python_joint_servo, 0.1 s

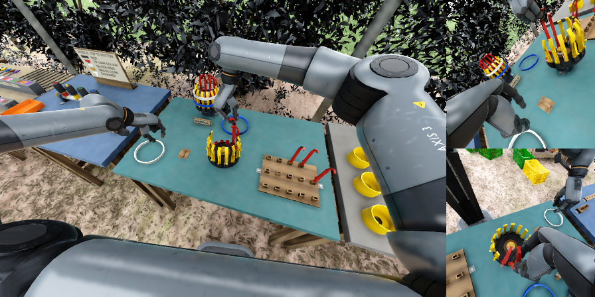R joints 97 25 -83 66 118 -87 -50, 569 20 230, -3 -47 -88, -37 83 -43, 0, tips 16 37 123, 24 53 125, 6 45 64, -14 43 56. L joints 36 103 -54 124 91 -30 1, 512 331 153, -1 0 -100, -84 55 0, 10, tips 17 -27 124, 25 -65 125, 6 -44 75, -13 -40 66. Torso joints 681. Base. Camera 124 8 620, 61 7 -79, 11 -99 0
right.servo_j([1.699, 0.442, -1.450, 1.149, 2.064, -1.515, -0.869])
right.gripper.move(0.000)
right.move_thumb(0.016, 0.037, 0.123)
right.move_index(0.024, 0.053, 0.125)
right.move_middle(0.006, 0.045, 0.064)
right.move_ring(-0.014, 0.043, 0.056)
left.servo_j([0.634, 1.799, -0.944, 2.165, 1.597, -0.528, 0.014])
left.gripper.move(0.010)
left.move_thumb(0.017, -0.027, 0.124)
left.move_index(0.025, -0.065, 0.125)
left.move_middle(0.006, -0.044, 0.075)
left.move_ring(-0.013, -0.040, 0.066)
torso.move(0.681)
base.move(0.000, 0.000, 0.000)

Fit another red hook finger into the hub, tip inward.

right.servo_j([1.693, 0.439, -1.452, 1.149, 2.059, -1.511, -0.870])
right.move_thumb(0.019, 0.046, 0.120)
right.move_index(0.023, 0.044, 0.122)
right.move_middle(0.006, 0.044, 0.064)
right.move_ring(-0.013, 0.043, 0.056)
left.move_middle(0.006, -0.044, 0.074)
